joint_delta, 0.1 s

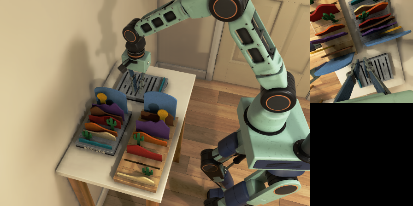R joints 12 31 -10 99 7 51 -98, 505 -174 948, 1 0 -100, 95 -31 1, 15. Torso joints 355. Base. Camera 414 662 1823, 1 -65 -76, -100 -3 0

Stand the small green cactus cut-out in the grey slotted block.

R434504490481511517640500
